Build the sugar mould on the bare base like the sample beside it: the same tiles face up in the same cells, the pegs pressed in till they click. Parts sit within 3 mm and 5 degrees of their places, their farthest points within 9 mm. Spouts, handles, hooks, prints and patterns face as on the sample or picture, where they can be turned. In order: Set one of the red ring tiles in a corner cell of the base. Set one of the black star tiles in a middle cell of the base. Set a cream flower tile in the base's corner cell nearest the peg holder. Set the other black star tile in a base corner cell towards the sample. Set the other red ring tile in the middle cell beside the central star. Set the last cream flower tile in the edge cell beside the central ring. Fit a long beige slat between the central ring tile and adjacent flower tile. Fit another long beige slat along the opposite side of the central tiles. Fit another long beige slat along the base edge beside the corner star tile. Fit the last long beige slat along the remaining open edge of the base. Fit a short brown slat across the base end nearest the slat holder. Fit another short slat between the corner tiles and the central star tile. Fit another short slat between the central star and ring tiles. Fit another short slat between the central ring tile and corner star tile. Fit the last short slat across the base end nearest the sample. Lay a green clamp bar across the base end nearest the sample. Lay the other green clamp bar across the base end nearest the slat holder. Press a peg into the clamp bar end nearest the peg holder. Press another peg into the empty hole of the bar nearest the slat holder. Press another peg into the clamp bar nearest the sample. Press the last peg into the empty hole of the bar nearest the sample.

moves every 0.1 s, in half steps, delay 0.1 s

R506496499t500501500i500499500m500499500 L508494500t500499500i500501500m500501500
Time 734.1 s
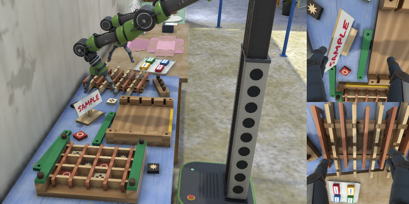C527 R451683744500600500401500513126t500425646i512574647m488574647e514597735 L435683635500600500599500487126t500575645i512426647m488426647e494588626

R500494498497494504500t500509500i500491500m500491500 L500496498503506505500t500491500i500509500m500509500e507512497
R489492494494484511500t500512500i500488500m500488500 L491496494510516510500t500488500i500512500m500512500
R476488489490468518500t500511500i500489500m500489500 L480496490519528516500t500489500i500511500m500511500
R464484485489454526500t500510499i500490499m500490499 L473494484524542523500t500489500i500511500m500511500
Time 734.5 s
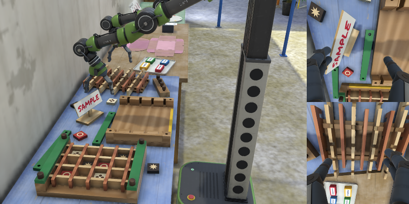C527 R449682744497600497400497507112t500435646i512563647m488563647e515598735 L433683635497600504598504481112t500565646i512436647m488436647e496591626

R461476482486440530500t500511500i500489500m500489500 L470488478527554528500t500489500i500511500m500511500
R461472480488432530500t500511500i500489500m500489500 L475482473526562532500t500489500i500511500m500511500
R465466481490426529500t500512500i500488500m500488500 L484474466522566531500t500489500i500511500m500511500
R471462480493424527500t500511500i500489500m500489500 L497468463518568532500t500489500i500511500m500511500
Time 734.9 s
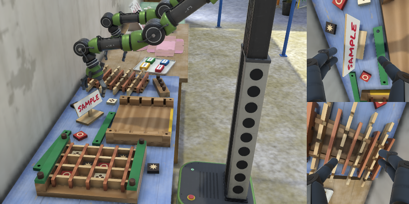C527 R441678740482597486406479472086t500448646i512551647m488551647e519603733 L427681632485596523585524453087t500553646i512449647m488449647e504602621

R479460484495422526500t500511500i500489500m500489500 L512462458512570531500t500489500i500511500m500511500
R486458487500420522500t500505500i500496500m500496500 L525458454507572528500t500496500i500503500m500503500
R498456491504420519500t500516498i500487499m500487499 L541454447499572524500t500484498i500512499m500512499
R505454497509420516500t500504500i500497500m500497500 L554450443495572524500t500498500i500502500m500502500
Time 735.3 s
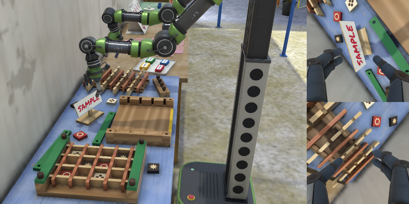C527 R436671737478594473434466433065t500459646i512541647m488541647e523608731 L428674624482591538552542425067t500542646i512458647m488458647e515614616

R512454502514420513500t500516497i500487498m500487498 L568448436490570520500t500485497i500513498m500513498
R517454507518420510500t500495500i500503500m500503500 L576446434484570517500t500504500i500499500m500499500
R524452513522422504500 L588442428479568514500i500498500m500498500
R529450520526422501500t500491501 L598440426473566511500
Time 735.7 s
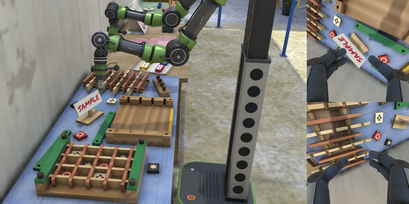C527 R438663738485595472476469408049t500467645i512533646m488533646e528613729 L440665613487591539510540409051t500534645i512466646m488466646e529623612

R529448526529428500500 L607436421470562508500
R531450531531434498500 L616434421466560506500
R531454531529444496500 L615434425465554503500
R529458530527452495500 L610436430465548499500
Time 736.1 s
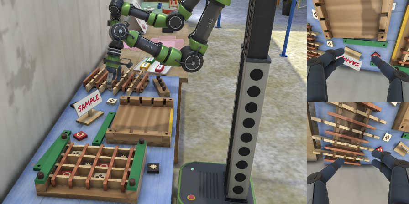C527 R443655743495599485518486403059t500461645i512538646m488538646e533617728 L459654598494597525473522406059t500539645i512463646m488463646e544630611

R524466525523462496500 L595444441468538496500
R518472522519470496500 L581450451472530497500
R511482514513482496500 L567460462478524496500
L553468472482518497500
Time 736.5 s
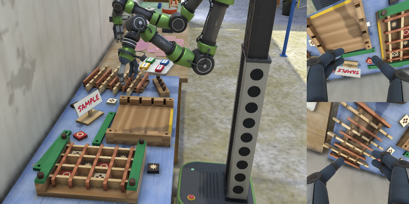C527 R447649747500600498540499408060t500461645i512538646m488538646e537619727 L475645587498600507452505413059t500539645i512463646m488463646e556634611

R505496503 L536480481488510498500
hold
L509496498
hold
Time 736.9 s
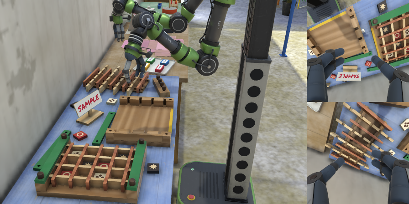C527 R448648748500600500542500409060t500461645i512538646m488538646e537620727 L481641584500600500446500416059t500539645i512463646m488463646e560634612

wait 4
R504498501 L504498501
hold
R504498501500498500500 L504498501
hold
hold
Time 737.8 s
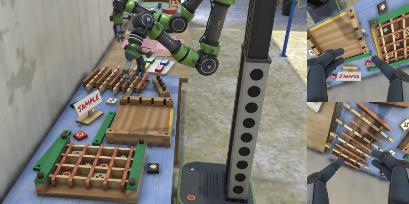C527 R448648748500600500542500409060t500461645i512538646m488538646e537620727 L481641584500600500447500415059t500539645i512463646m488463646e560634612

hold
B502504503
B507515512
B514529523
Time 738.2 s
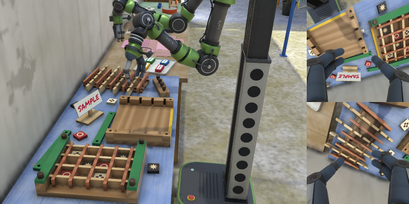C527 R447648747500600500543500410060t500461645i512538646m488538646e537620726 L481641583500600500447500415059t500539645i512463646m488463646e560635611

B520540531
B523547537
B523549538
B521545535
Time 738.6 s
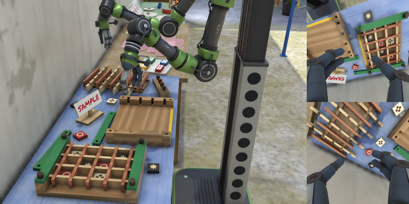C527 R428648713501600500552500415060t500461645i512538646m488538646e522619705 L478641553500600500456500410059t500539645i512462646m488462646e555634592

B517536529
B511523519
B504509508
L505492517498502500500
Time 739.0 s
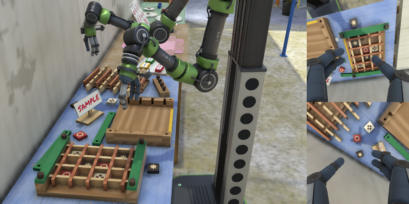C527 R417648685501600501558500419060t500461645i512538646m488538646e510620683 L480642530500600501463501407059t500539645i512462646m488462646e553635574

R502500511 L502494511
hold
hold
hold
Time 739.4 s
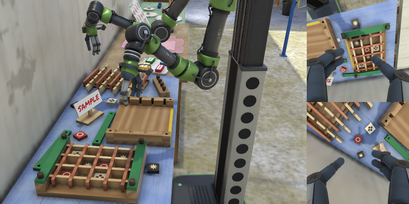C527 R418648689500600500558499419060t500461645i512538646m488538646e510620683 L480640533500600500462500408059t500539645i512462646m488462646e553634573

hold
hold
hold
hold
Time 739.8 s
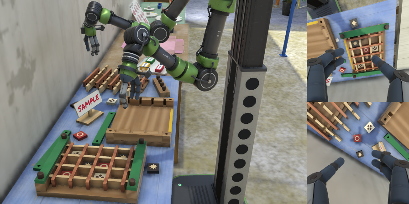C527 R417648686500600500558500419060t500461645i512538646m488538646e509620682 L480641531500600501462501407059t500539645i512462646m488462646e553634573

hold
hold
hold
R502502498 L502502498
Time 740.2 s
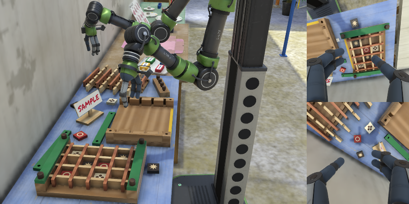C527 R418648687500600500558500419060t500461645i512538646m488538646e509620683 L480641532500600500462500408059t500539645i512462646m488462646e553634573

R504510501e498510500 L504510501e498510500
R504522501e498522500 L504522501e498524500
R504536503e496536499 L504536503e496538499
R502548502e498544500 L502548502e498546500
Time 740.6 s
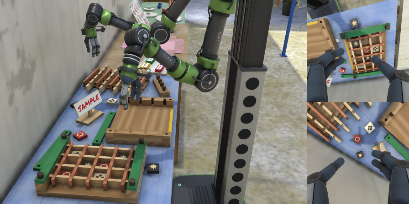C527 R418651687500600500558500419060t500461645i512538646m488538646e510621683 L480644532500600500462500407059t500539645i512462646m488462646e553636573

R502560500e500550500 L502560500e504550501
R502556500e500550500 L502558500e502550500
R502552500e498548500 L502552500e500550500
R502546500e496548499 L502548500e496550499
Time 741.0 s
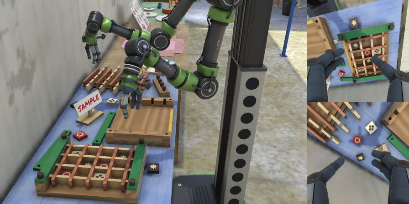C527 R418661687501600500558500419060t500461645i512538646m488538646e510630683 L480654532500600500462501407059t500539645i512462646m488462646e554645573

R502548500e496548499 L502548500e496550499
R502550500e498548500 L502550500e496550499
R502548500e498548500 L502546500e496550499
R502548500e498548500 L502548500e496550499
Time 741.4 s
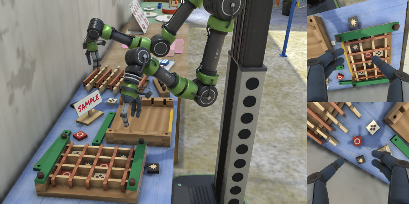C527 R418670687500600500558500419060t500461645i512538646m488538646e510639683 L480663532500600500462500407059t500539645i512462646m488462646e554654573

R502548500e498548500 L502548500e496550499
R502548500e498548500 L502548500e498550500
R502546502e498548500 L502548500e498550500
R502548502e498548500 L502548502e498550500
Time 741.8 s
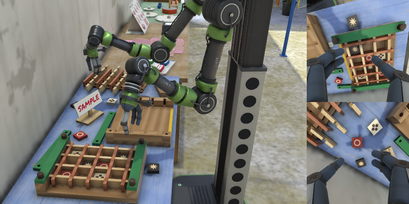C527 R418679687500600500558500419060t500461645i512538646m488538646e510648683 L480672532500600500462500407059t500539645i512462646m488462646e554663573

R502548502e498548500 L502548502e496550499
R502550500e498548500 L502548500e498550500
R502546500e498548500 L502546500e496550499
R502542500e496548499 L502542500e495550497
